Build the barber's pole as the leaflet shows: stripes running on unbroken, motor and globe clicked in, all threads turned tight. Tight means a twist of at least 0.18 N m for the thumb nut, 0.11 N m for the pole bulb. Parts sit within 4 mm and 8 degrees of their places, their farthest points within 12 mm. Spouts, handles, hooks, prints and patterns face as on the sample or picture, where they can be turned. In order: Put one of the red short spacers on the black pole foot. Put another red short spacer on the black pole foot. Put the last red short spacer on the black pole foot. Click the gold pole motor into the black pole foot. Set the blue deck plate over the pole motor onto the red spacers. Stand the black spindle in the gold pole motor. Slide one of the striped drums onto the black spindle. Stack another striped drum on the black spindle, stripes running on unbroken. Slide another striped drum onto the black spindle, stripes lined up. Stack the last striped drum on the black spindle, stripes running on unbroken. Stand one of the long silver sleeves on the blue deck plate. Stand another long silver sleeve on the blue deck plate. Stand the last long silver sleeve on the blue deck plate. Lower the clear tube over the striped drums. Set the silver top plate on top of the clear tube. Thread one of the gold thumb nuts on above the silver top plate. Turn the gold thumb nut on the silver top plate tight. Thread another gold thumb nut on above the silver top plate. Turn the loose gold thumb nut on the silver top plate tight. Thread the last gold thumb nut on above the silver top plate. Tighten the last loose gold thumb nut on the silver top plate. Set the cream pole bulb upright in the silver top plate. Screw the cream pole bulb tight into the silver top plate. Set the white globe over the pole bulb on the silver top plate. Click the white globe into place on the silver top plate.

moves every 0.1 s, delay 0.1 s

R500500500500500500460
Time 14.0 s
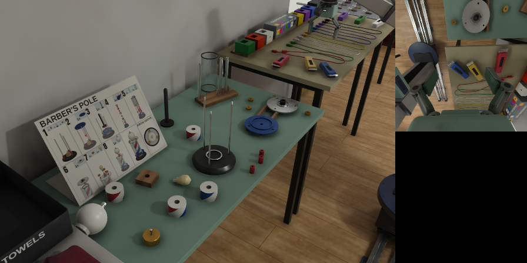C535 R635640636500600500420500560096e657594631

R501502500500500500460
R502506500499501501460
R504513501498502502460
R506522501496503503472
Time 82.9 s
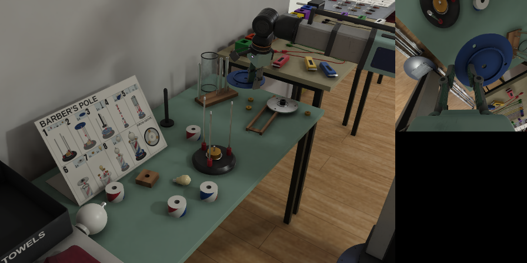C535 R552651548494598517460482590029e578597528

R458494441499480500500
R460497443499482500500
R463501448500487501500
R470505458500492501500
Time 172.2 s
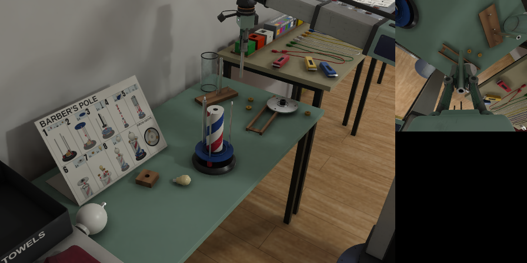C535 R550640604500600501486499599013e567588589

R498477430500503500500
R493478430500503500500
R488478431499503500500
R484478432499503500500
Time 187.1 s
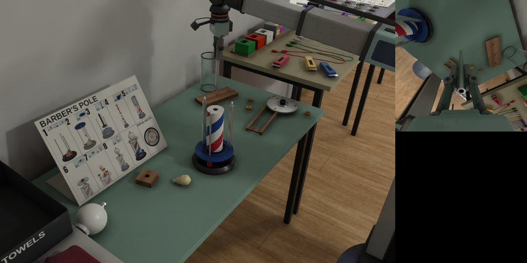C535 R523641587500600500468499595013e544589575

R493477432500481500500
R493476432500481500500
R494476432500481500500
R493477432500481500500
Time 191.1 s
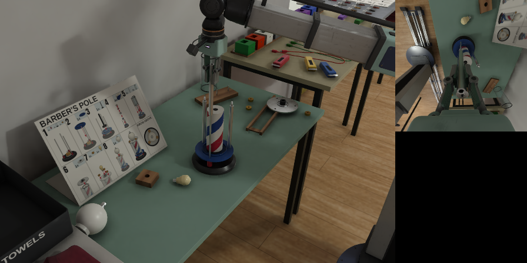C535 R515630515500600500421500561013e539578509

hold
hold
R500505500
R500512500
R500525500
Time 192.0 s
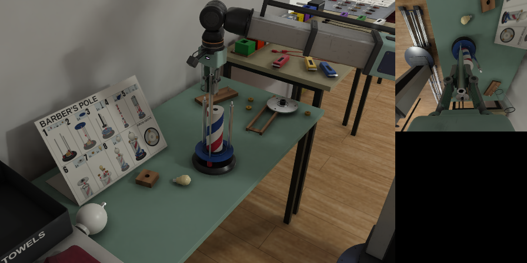C535 R515641515500600500421500561013e539587509

R500556500
R500555500
R500554500
R500547499
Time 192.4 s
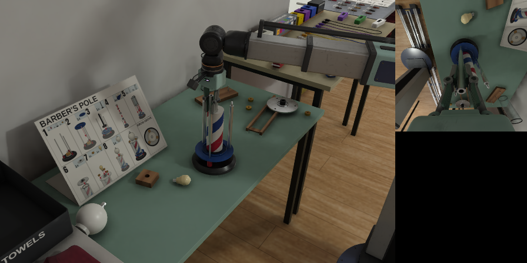C535 R515659515500600500421500561013e539603509

R500539499
R500527500
R500518500
R500510500
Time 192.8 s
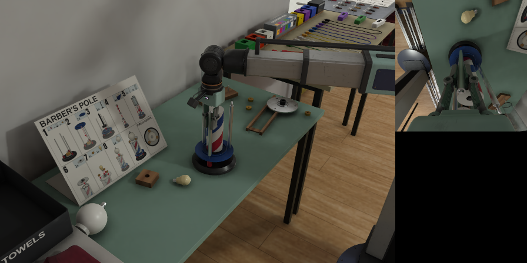C535 R515673515500600500421500561013e539615509

hold
hold
hold
R500500500500500500540
R500500500500500500540
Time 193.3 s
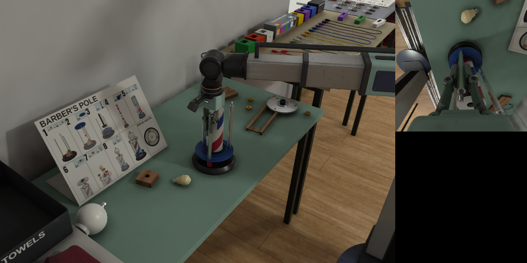C535 R515675515499600500421499561013e539617509

R500500500500500500540
R500500500500500500540
R500500500500500500540
R500500500500500500540
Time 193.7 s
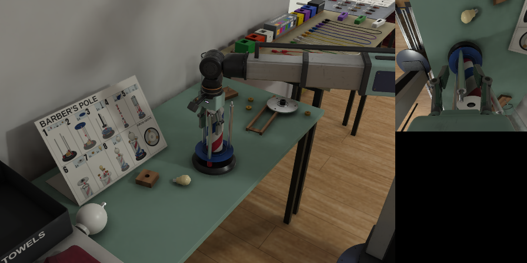C535 R515675515499600500421499561053e539617509

R500500500500500500540
R500500500500500500530
hold
hold
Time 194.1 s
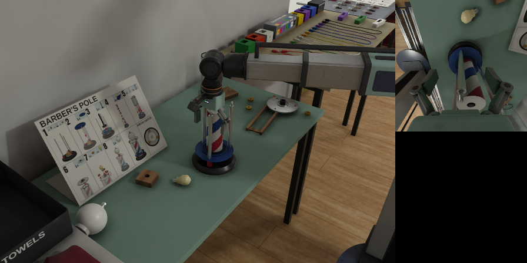C535 R515675515499600500421499561096e539617509

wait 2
R500497500
R500492500
R500482500
R500469500
R500455500
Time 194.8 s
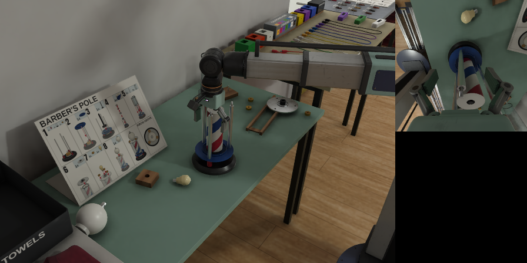C535 R515673515499600500421499561096e539615509

R500441500
R501440509500501500500
R501447526499502500500
R501464545499506500500
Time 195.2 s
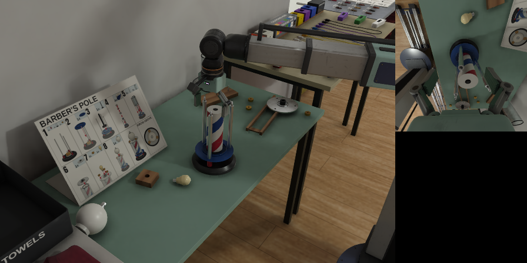C535 R515656515499600501421499561096e539601509

R501482560498512500500
R502496568498518501500
R502504571498522502500
R502507571499525502500
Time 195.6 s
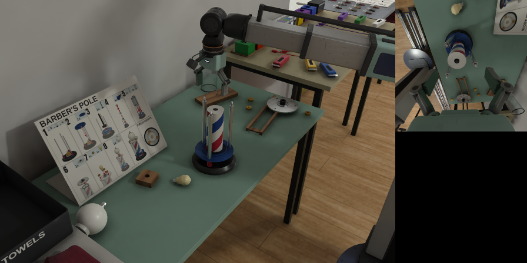C535 R516648532499600499428500569096e540593525

R502509570499525502500
R502509570499526502500
R501510570499525503500
R501509570499525503500
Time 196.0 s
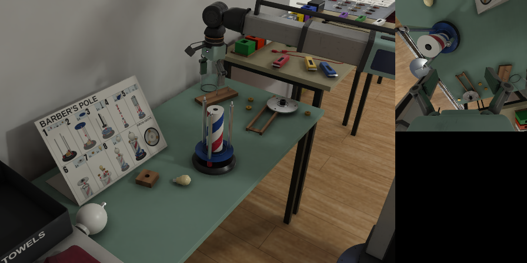C535 R517650555496600498449500586096e541596545

R501509570499525503500
R502508570499526503500
R502509570500526503500
R502509570500525503500
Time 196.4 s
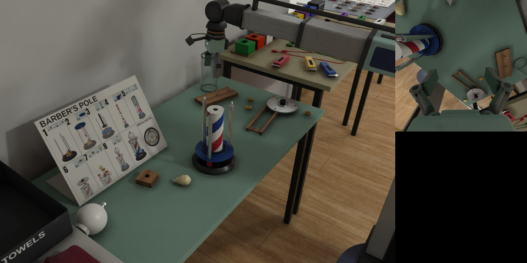C535 R517653578492600498476500597096e543598566

R502509570500525503500
R502509570500525503500
R502509570501525503500
R502509570501525503500
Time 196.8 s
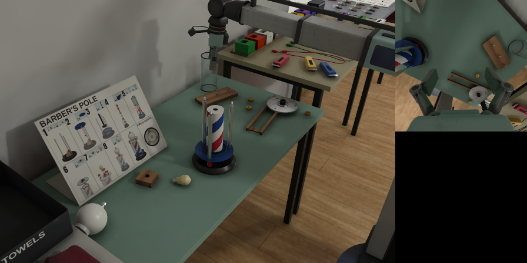C535 R519656600488599500504500600096e545601585

R502509571501525503500
R501509570501526503500
R502509571502526503500
R502509570502525503500
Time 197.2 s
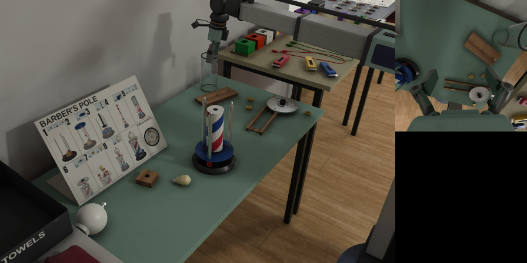C535 R520659623486599504532500595096e546604604

R502509570502525503500
R502509571502525502500
R501510571502524502500
R501512568502520502500
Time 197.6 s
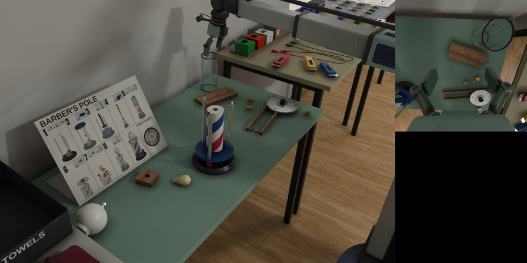C535 R521662646485598510558500582096e547607622

R501515562502515502500
R500517550501509501500
R499517534
R499514519
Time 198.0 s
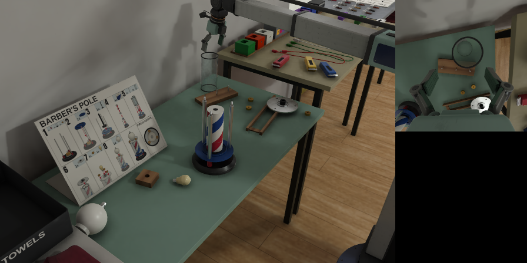C535 R521666667486598515573500569096e546611639

hold
R500503503
hold
hold
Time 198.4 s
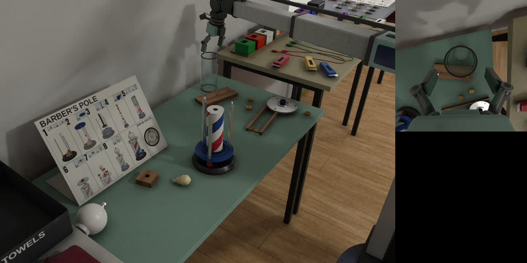C535 R521670672486598515573500568096e545614644

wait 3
R499504501
R499508501
R497517503
R496523503
R496528504
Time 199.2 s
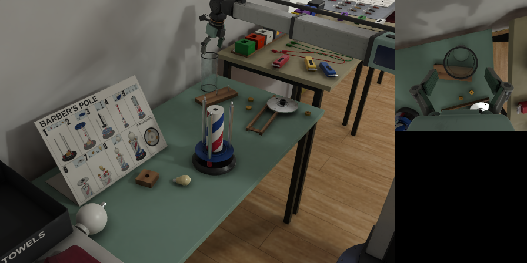C535 R521672672486598515573500568096e545616644

R496528504
R497524504
R497517503
R498510502
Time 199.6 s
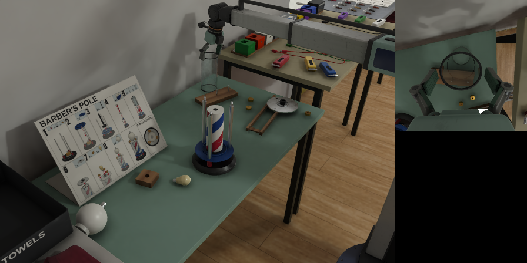C535 R520681673486598515573500568096e544624646

hold
R500502500
hold
hold
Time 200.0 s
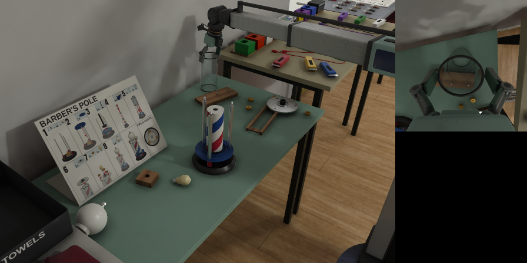C535 R519683674486598515573500568096e543626646

hold
R500500500500500500482
hold
hold
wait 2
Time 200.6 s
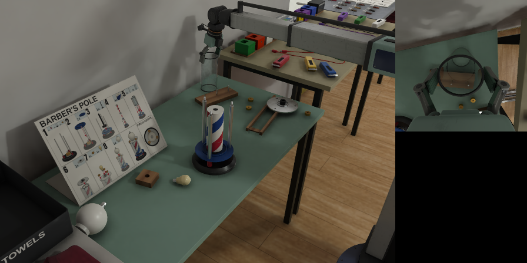C535 R519683674486598515573500568083e543626646

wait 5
R500499500
R500494500
R500486500
R500470500
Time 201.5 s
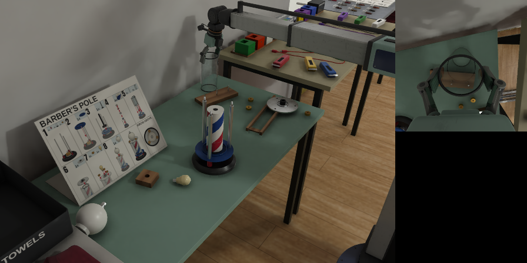C535 R519683674486598515573500568083e543626646

R500455498
R500440494
R500432487
R501432475
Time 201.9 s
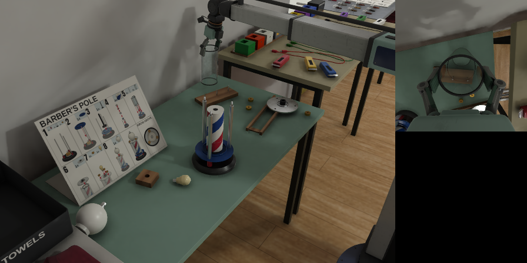C535 R519672673486598515573500568083e543615646

R501437464
R501447451501501500500
R501457442
R501466434500501500500
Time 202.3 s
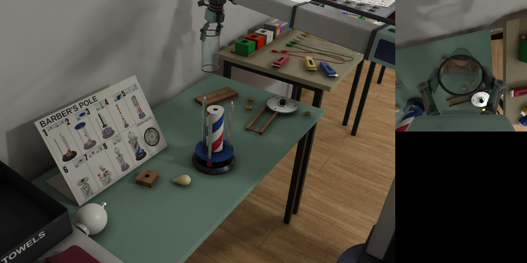C535 R519651664486598515574500568083e544597636

R502472431
R502475429
R502477429
R502476429
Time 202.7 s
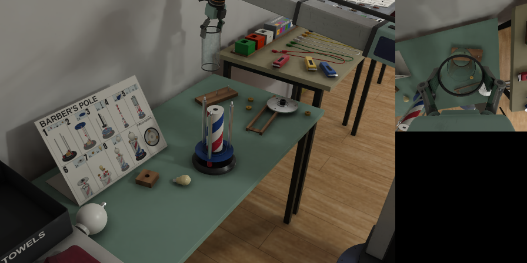C535 R519641642486598516574500567083e545588616

R502477429500501500500
R502477428
R501477428
R502477429
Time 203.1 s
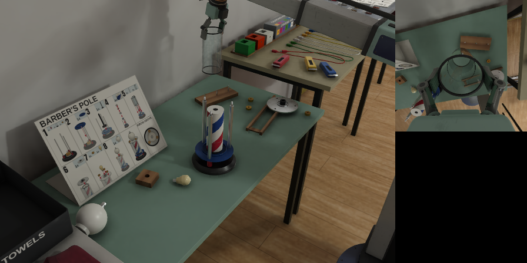C535 R519634619486598516575500567083e546582594

R502477429
R502477429
R502477429500501500500
R501477428
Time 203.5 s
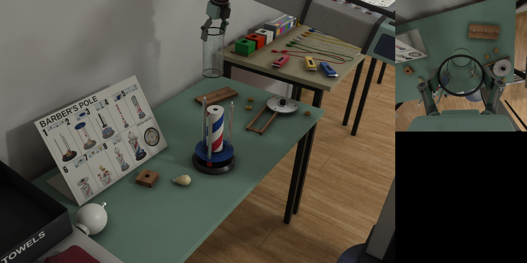C535 R519626596486598516575500566083e547575573

R501476428
R502477428
R502477429
R502477429
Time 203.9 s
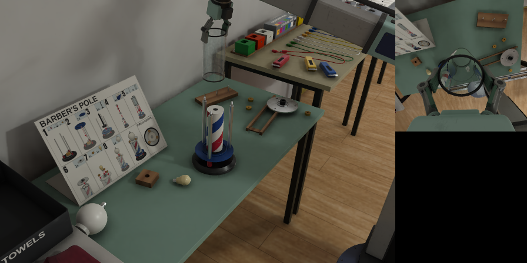C535 R519619572487598516575499566083e548569551

R502478429499501500500
R501481428
R502487429
R501500436
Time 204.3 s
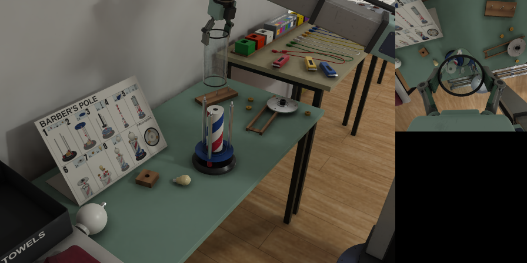C535 R519612549487598516576500565083e549564531

R502513447
R501521465
R500521481
R500513493
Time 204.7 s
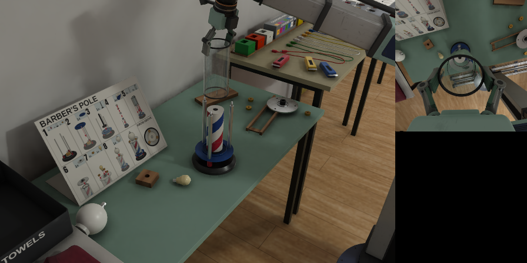C535 R519614531487598516576500565083e550566515

R500506498500500500500
hold
hold
hold
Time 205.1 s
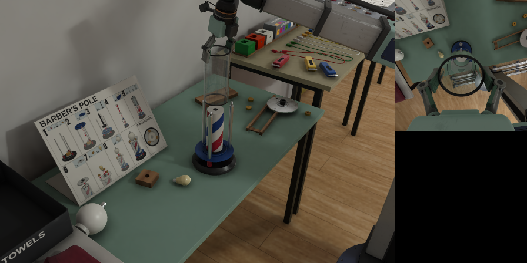C535 R519618529487598516576500565083e550569513

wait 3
R501504500
R501510500
R500522500
R500533500
R500545500
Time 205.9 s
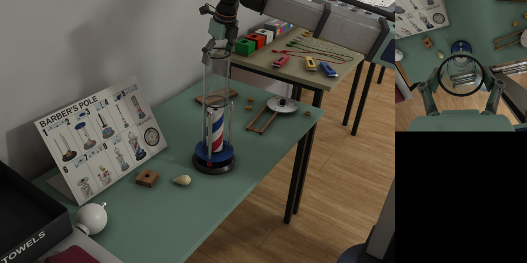C535 R519621529487598516576500565083e550571513

R500553500
R501556500
R501557499
R501557499
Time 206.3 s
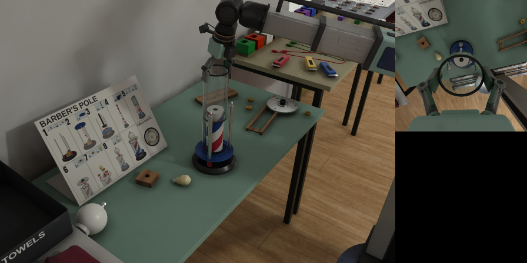C535 R519637529487598516576500565083e550585513

R500557499
R500553500
R500548500
R501536500
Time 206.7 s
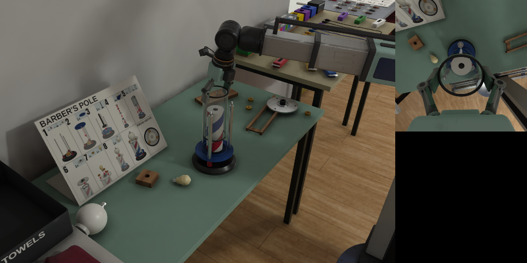C535 R519656529487598516576500565083e550602513

R501524500
R501512499
hold
hold
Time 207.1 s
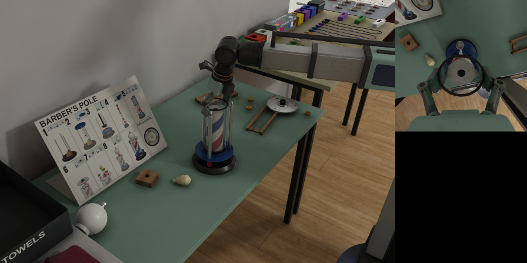C535 R519666529487598516576500565083e551610513

R500500500
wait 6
R501500500
R501501500
R501502500
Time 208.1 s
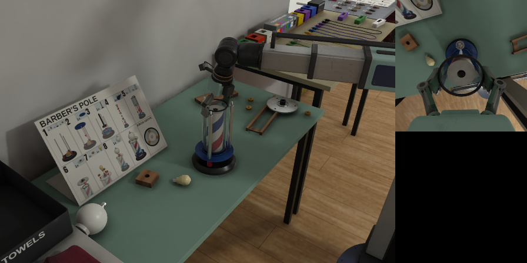C535 R519666529487598516576500565083e551611513

R501502500
R500502500
R500503500
R500504500
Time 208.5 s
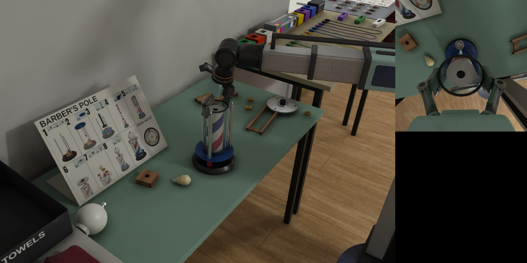C535 R519667529487598516576500565083e551612513

R500504500
hold
hold
hold
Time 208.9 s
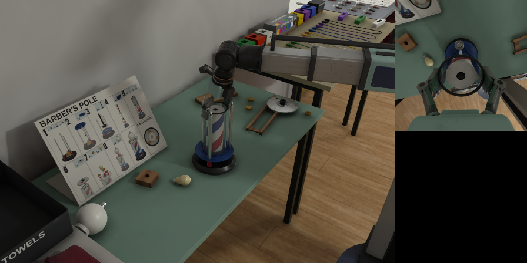C535 R519669529487598516576500565083e551613513

R500500500500500500510
hold
hold
hold
hold
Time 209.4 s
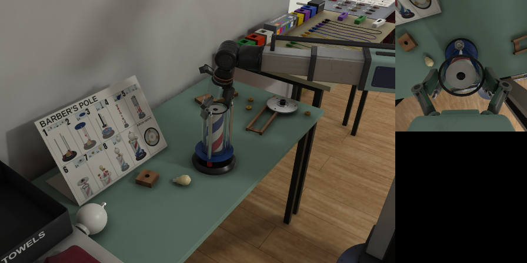C535 R519669529487598516576500565093e551613513

hold
R500499500
R500495500
R500488500
R500476500
R502465501
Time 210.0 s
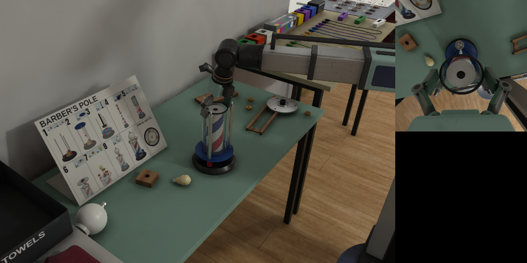C535 R519667529487598516576500565093e551612513

R510462512
R521465525500499500500
R532482540499497499500
R540497549499494499500
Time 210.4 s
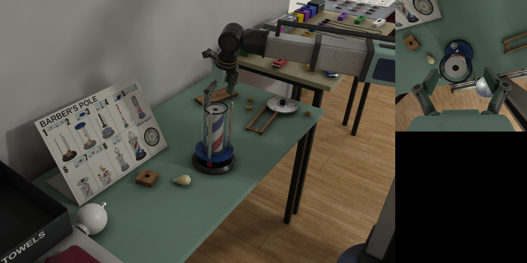C535 R523655533487598516576500565093e553602515

R543511553498492498500
R545517554498491498500
R545519554498490497500
R545520554498490497500
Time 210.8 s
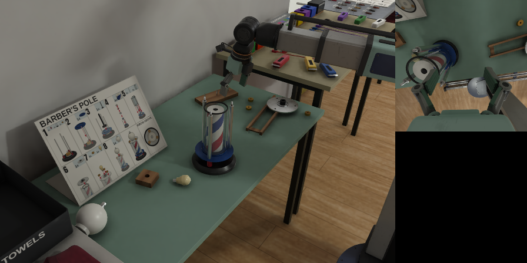C535 R537658550487598512570500572093e565603530

R544519555498490497500
R544519555498491497500
R545520555498491497500
R545520554498490496500
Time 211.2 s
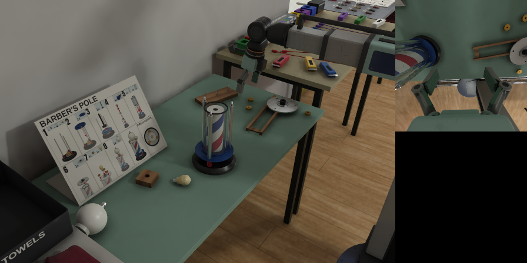C535 R552664567489599508561500579093e577608546

R545519554498490496500
R545519554498490496500
R545520555499491497500
R545520555499491497500
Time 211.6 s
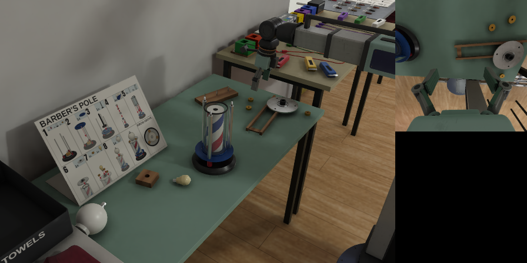C535 R567671584492600504552500585093e589613563

R545520555499490497500
R544520554499490496500
R544520554499490496500
R544521554499491496500
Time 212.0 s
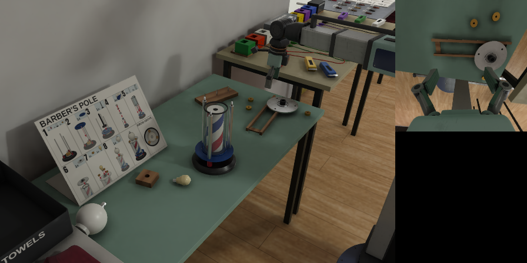C535 R582677602495600502542500591093e600618580

R543526552499491496500
R541531549499491496500
R534537541500493497500
R526540531500495498500
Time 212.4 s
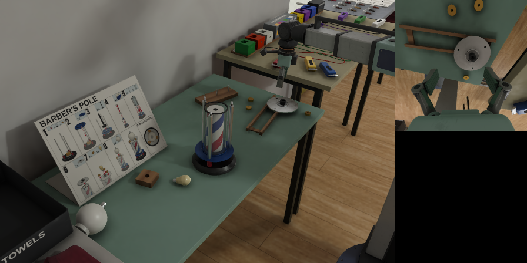C535 R596686618499600500532500595093e609625596

R516536519
R508527510
R503516504
hold
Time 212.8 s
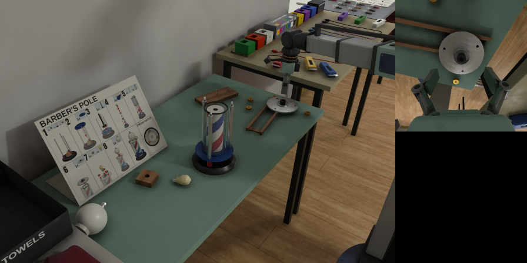C535 R601697625500600500529500596093e614635603

hold
hold
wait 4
R500504500500500500485
R499511500
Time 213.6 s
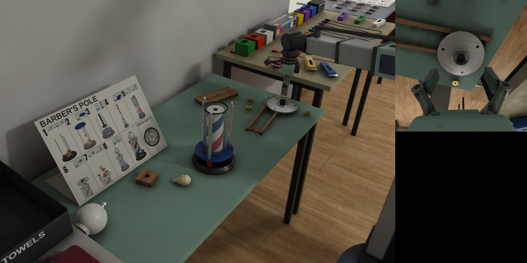C535 R602698625500600500530500596093e614637604

R499521500
R499529500
R499530500
R500526500
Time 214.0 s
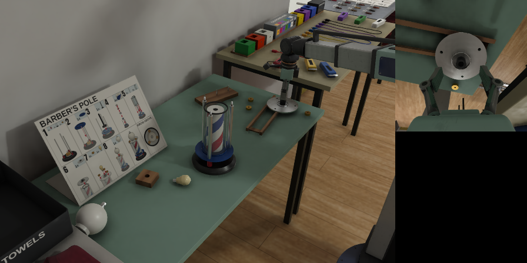C535 R601705625500600500530500596078e614642604

R500519500
R500515500
R500511500
R500509500
